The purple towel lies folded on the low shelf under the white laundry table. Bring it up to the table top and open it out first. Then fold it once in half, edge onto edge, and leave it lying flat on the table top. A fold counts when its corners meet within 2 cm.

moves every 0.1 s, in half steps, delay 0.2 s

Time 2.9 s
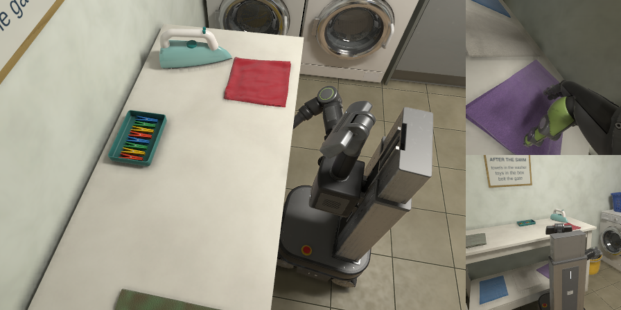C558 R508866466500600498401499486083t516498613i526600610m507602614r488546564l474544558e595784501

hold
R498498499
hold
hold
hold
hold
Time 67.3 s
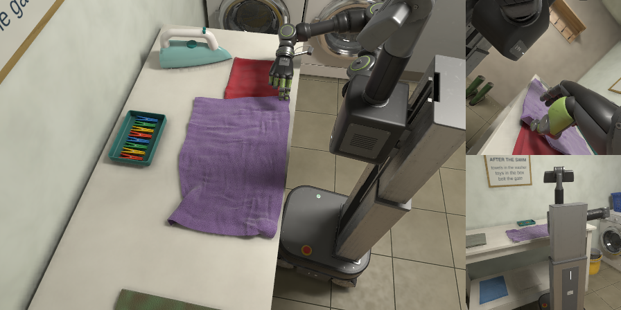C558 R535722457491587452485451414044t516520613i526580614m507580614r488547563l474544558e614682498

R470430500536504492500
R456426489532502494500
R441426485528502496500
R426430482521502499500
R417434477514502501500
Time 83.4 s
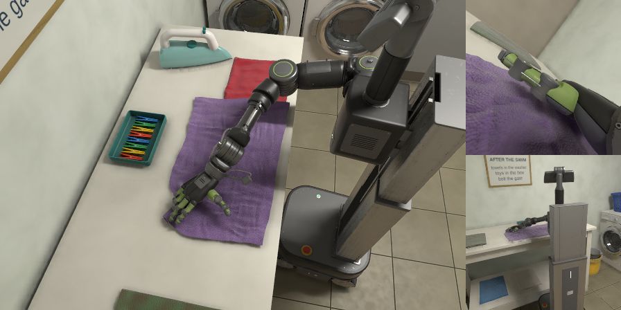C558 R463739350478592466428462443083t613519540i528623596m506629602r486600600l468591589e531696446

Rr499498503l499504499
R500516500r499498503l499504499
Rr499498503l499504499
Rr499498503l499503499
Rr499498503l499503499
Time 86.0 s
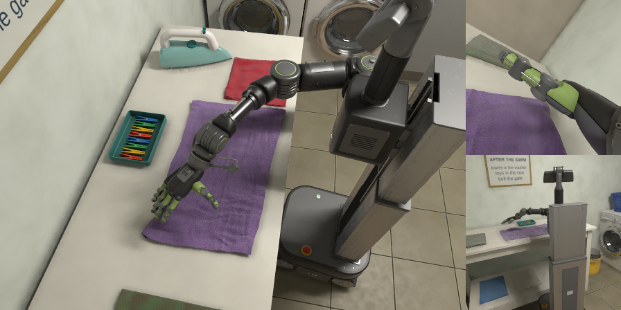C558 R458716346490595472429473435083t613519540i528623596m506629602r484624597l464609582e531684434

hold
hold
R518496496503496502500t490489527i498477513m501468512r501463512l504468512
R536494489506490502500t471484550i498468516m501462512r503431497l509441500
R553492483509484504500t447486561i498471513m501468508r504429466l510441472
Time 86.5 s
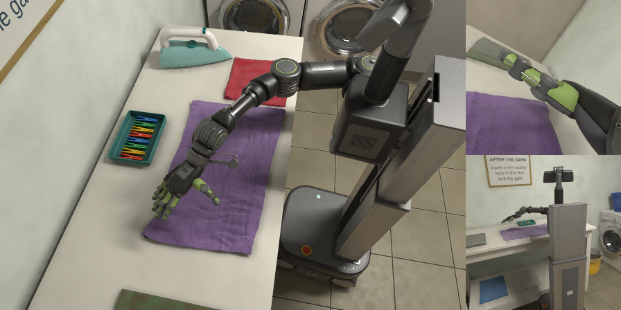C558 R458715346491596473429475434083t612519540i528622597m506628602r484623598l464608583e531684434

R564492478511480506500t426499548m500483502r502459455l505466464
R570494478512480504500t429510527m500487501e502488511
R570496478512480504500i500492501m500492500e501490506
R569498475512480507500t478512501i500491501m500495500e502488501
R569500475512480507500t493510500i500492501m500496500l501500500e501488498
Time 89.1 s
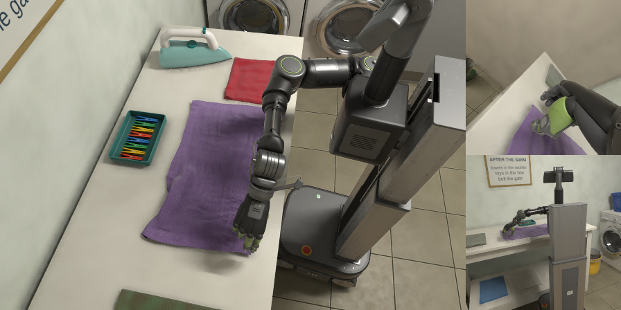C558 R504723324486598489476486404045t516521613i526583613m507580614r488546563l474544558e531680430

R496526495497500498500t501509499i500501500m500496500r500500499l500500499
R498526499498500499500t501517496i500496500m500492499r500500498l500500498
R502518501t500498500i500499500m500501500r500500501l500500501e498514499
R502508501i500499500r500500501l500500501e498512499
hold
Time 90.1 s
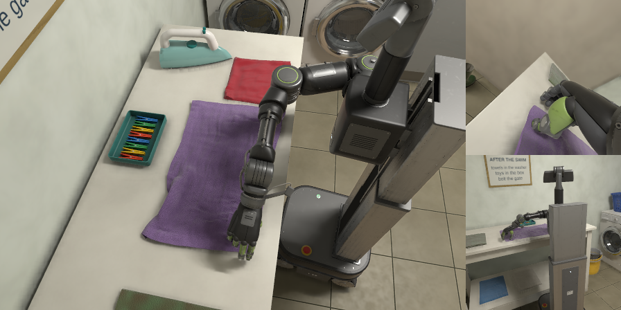C558 R502731322489598485476483404041t516524613i526582613m507581614r488546564l474544558e531686429

R520506517511496496500t501512497i500497500m500493499r500500497l500500498
R520506520512496494500t500494501i500497500m500501500r500501500l500500501
R521504519512498494500r500500501l500500501
R520502517511498496500
R516504515511498496500i500501500
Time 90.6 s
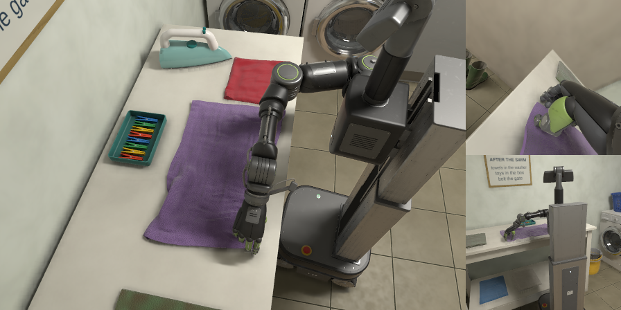C558 R506732327494600494478493403033t516530611i526581613m507577614r488546562l474544558e531684430

R510504510t501494501
R505504504
Rt501495500i500498500
hold
Rt501495501
Rt501502501i500501500m500496500
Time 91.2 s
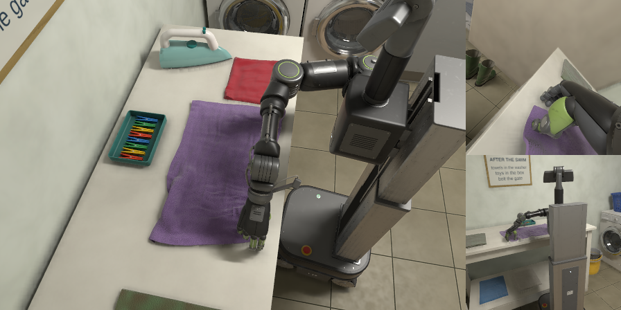C558 R509732330496600500479499402042t515523613i526581613m507580614r488546563l474544558e531682430

hold
Rt501503500m500496500
Rt501504500m500496500
Ri500501500m500496500
Ri500504500m500496500
Rt500504500i500505500m500496500
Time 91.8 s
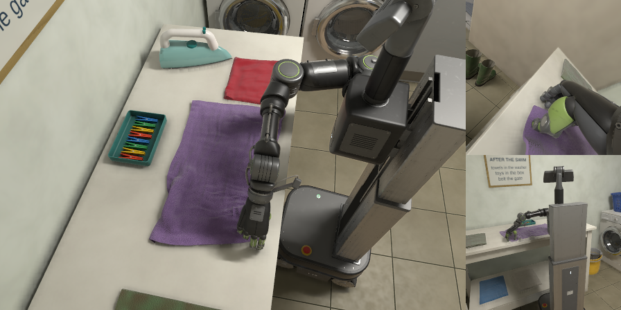C558 R509732330496600500479499402038t516524613i526582613m507575614r488546563l474544558e531682430

Rt500504500m500496500
Rt500504500m500496500
Rt501505500m500496500
Rt501505500m500496500
Rt501505500m500496500
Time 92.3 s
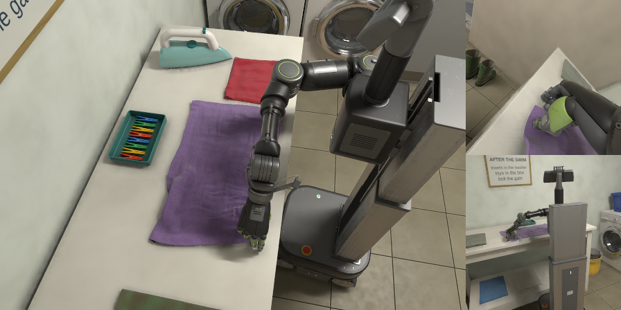C558 R509732330497600500479499402034t515527613i526586613m507569614r488546563l474544558e531682430

Rt501505500m500496500
Rt501506500m500495500
Rt501506500m500495500
Rt501507499m500495500
Rt501508499m500494500
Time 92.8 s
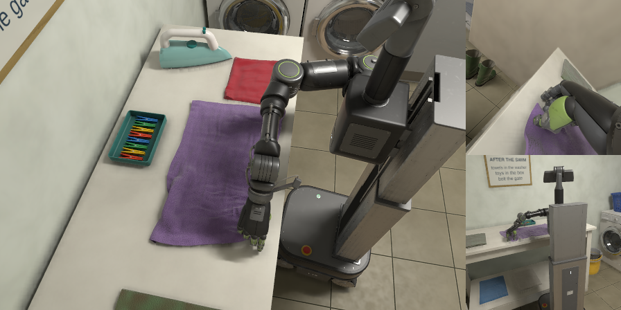C558 R509731330496600500479499402027t516532614i526586613m507563614r488546563l474544558e531682430

Rm500494500
Rt501507500m500493499
Rt501504499i500499500m500496498
Rt502514495i500493500m499492496r500500499l500500499
Rt503524489i499488500m499488494r500500498l500500498
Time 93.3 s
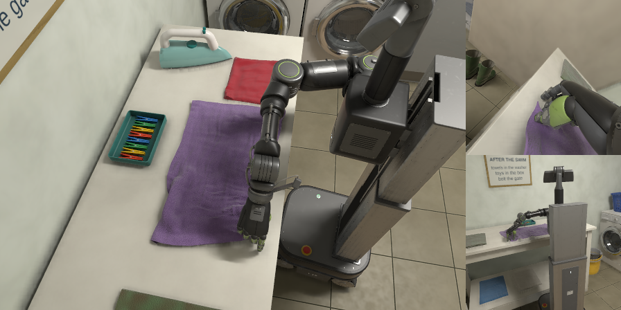C558 R509731330496600500479499402019t516537614i526586613m507558615r488546563l474544558e531682430

Rt505530485i499487500m498485493l501500498
Rt504529486i499491499m498484492r500500498l501500498
Rt504530487i500494500m496483493r500500498l501500498
Rt504529486i500496499m496481492r500500498
Rt504529486m497480491r500500498l500500498
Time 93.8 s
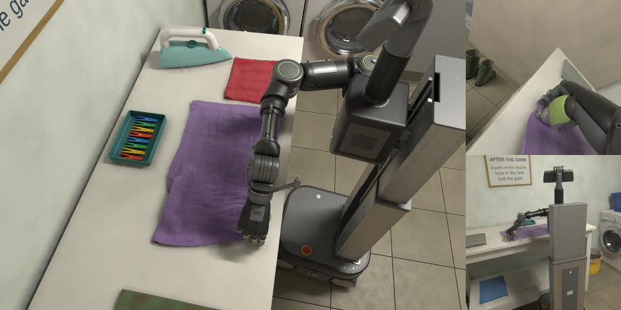C558 R509732330496600500479499402003t517543613i524568613m507558615r488546561l475544556e531682430

Rt504530485i500496499m497479490r500500498l500500498
Rr500500498
Rr500500498l500500498
Rr500500498
hold
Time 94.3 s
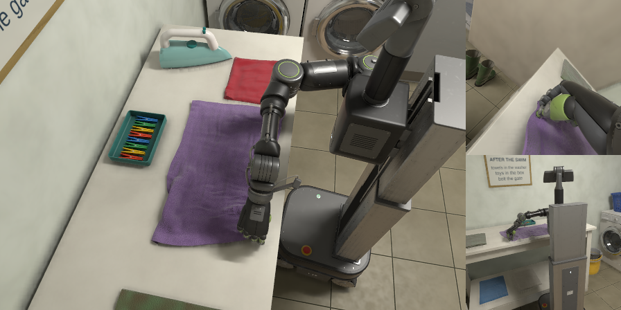C558 R509732330496600499479499402002t517544613i525567613m507557616r488546557l475544552e531682431

Rr500501498l500501499
hold
hold
Rr500501499
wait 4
R498492503
R497478508
R496464512e500490510
R498458513e500490510
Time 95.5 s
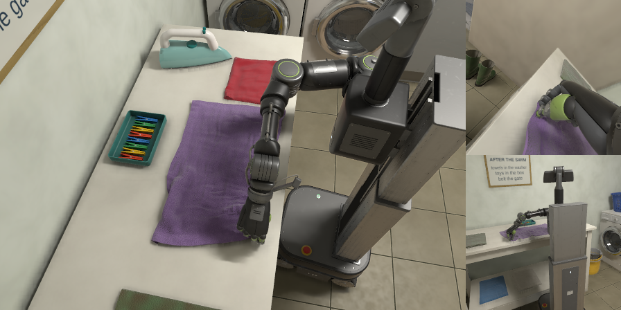C558 R509730330496600500479499402002t517544613i525567613m507557616r488548555l474545551e531681431

R499460512e500492510
R498468509
R499482504
hold
hold
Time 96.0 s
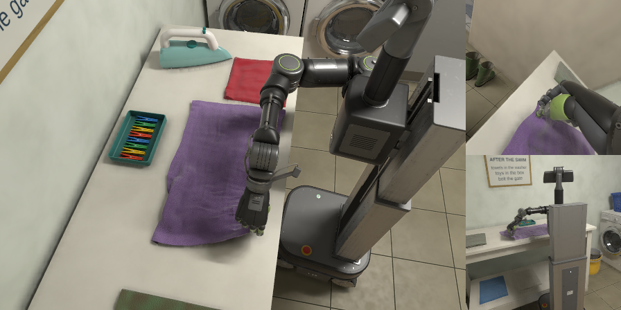C558 R508721333496600500479499402002t517544613i525567613m507557616r488548555l474545551e531679433

hold
R490486510
R479468521500498503500
R463446535500498507500
R453432545500498507500
R446428555498498509500e503484532
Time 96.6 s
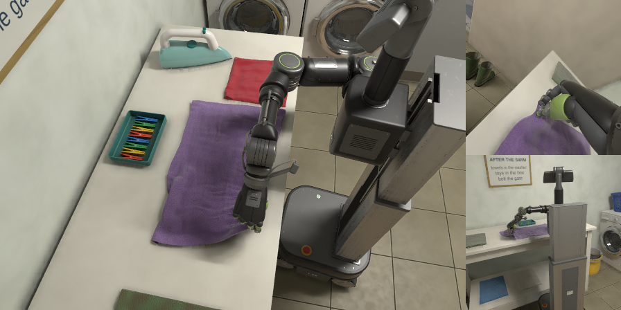C558 R506718335496600500480499402002t517544613i525567613m507557616r488548555l474545551e531678435

R441430561498498509500e503490532
R440438570498498509500e504494538
R441450578497498510500e503498542
R442466587496498509500
R443480592493500510500
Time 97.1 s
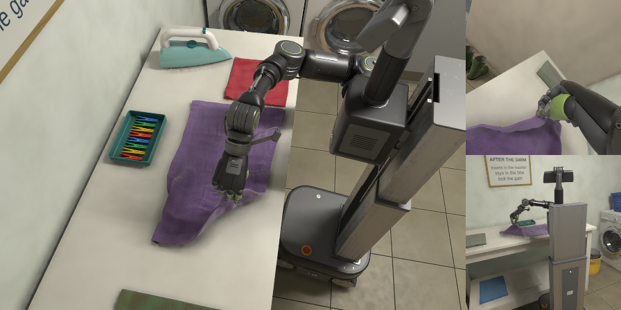C558 R492701349488599498482496402002t517544613i525567613m507557616r488548555l474545551e532674443

R443494595491500508500
R448502596491500508500e511530558
R448508599491502506500e515534556
R449512600491502506500e514534548
R454512601491500506500
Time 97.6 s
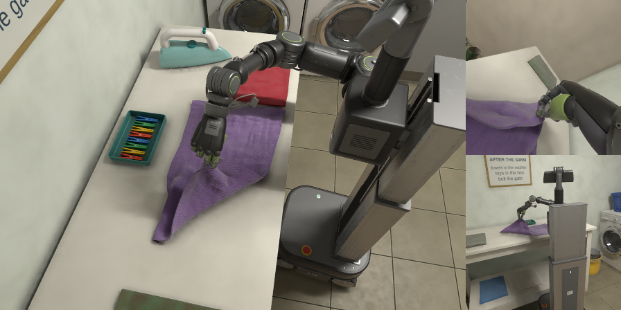C558 R476696373480598491483487402001t517545613i525567613m507557617r488548555l474545551e534678458

R463514602491500506500
R477514606488500503500
R493514608487500500500
R512514610487498498500e539536555
R530516606485496496500e548540556
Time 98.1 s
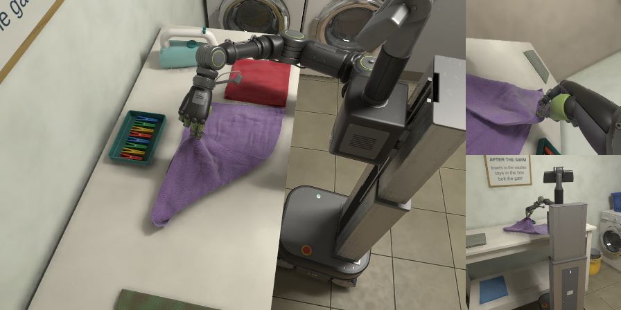C558 R465700400475595482483477404001t517545613i525567613m507557617r488548555l474545551e539686471

R545518599485496494500e553536555
R557516593484496491500e562528554
R569520585486496489500e567528551
R579522578487496490500e574526548
R587524561490496490500e582520544
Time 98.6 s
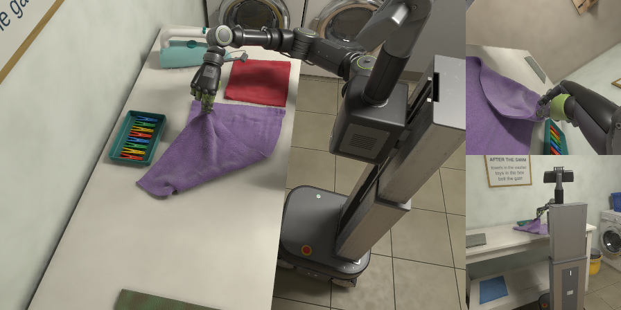C558 R475705430480592467484464408001t517545613i525567613m507557617r488548555l474545551e557696489

R595526547493494490500e590500543
R603530530494496491500
R606532515496496492500
R608534499
R608534489502496494500
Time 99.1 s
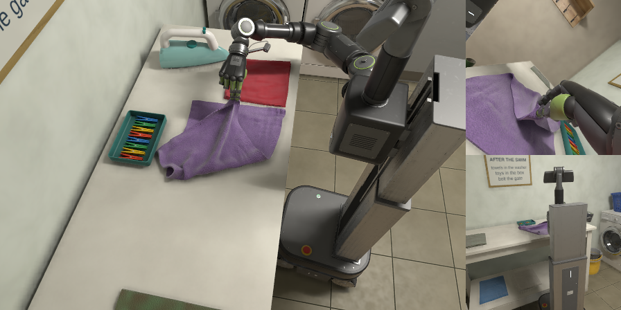C558 R499712443487590459484458411001t517545613i525567613m507557617r488548555l474545551e581697499

R604532486502498494500
R596530485502498494500
R575524487
R553516490501498496500
R528510493
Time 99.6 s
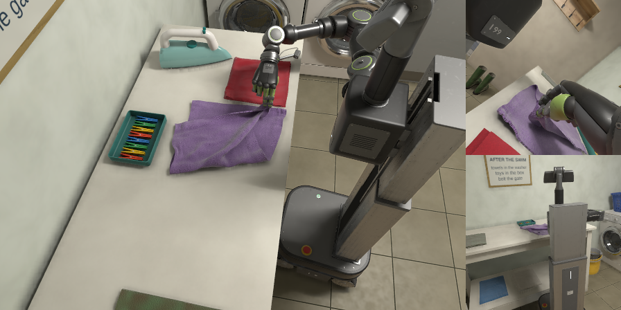C558 R525720442491591460484459410001t517545613i525567613m507557617r488548555l474545551e605688500

hold
R501500498
hold
hold
hold
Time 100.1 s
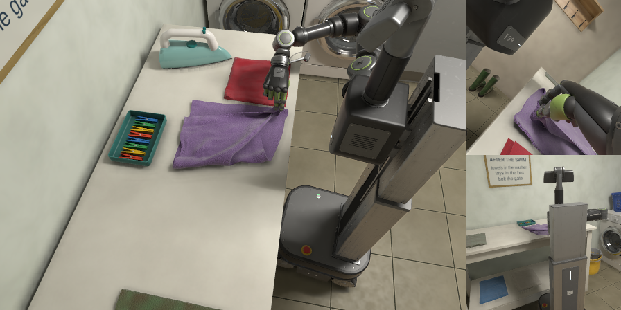C558 R530722441493591460484459410001t517545613i525567613m507557617r488548555l474545551e608686500

R506506502494498501500
R512512504489498502500
R518516506486500502500
R518516506485500504500
R518516506485500504500
R514514505487500500500
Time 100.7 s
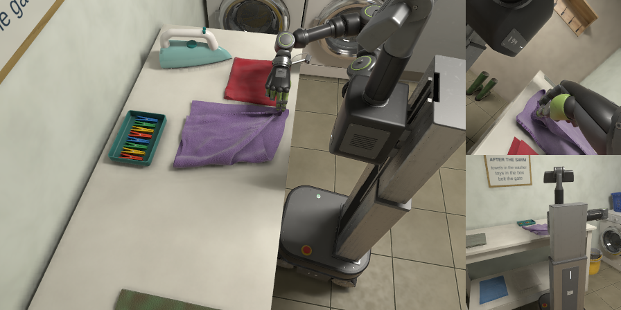C558 R533725442492588453485452413001t517545613i525567613m507557617r488548555l474545551e611685499

R508508503493500500500
R503504500497500500500
hold
hold
hold
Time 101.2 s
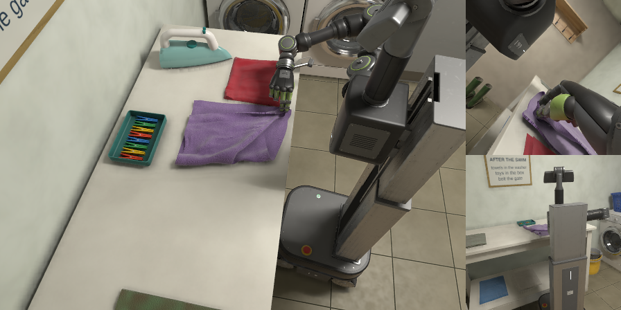C558 R535727443491584446486445417001t517545613i525567613m507557617r488548555l474545551e613684498

hold
hold
R500500497
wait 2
Rt503528486i500497500m497479490
Rt501517492i500501500m499489494r500500501l500500501
Rt499496499i501507500m500508498r500499506l500499504
Rt499479501i501511501m499519499r500499505
Rt498476501i501513501m499521498r500499506
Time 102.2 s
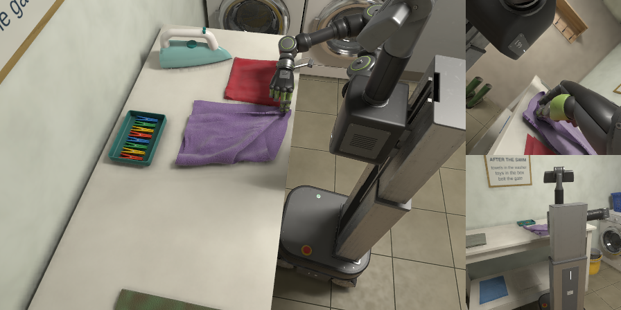C558 R535727443491584446486445417002t518545613i525568613m508558617r488548556l474545552e613684498

Rt499476500m499518498
Rt499489500i500504500m499508499r500500503l500500503
hold
hold
Rl500500501
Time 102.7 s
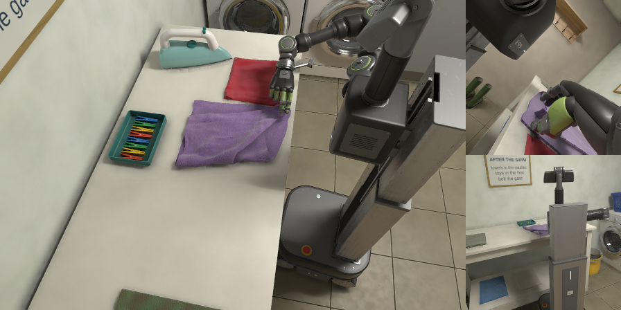C558 R535727443491584446486446417045t516520614i525581614m506581614r488546563l474544557e612684498

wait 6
R499488514506500499500
R499474532512500497500
R491452538524500495500
R481434536532500494500
R466424522536500495500
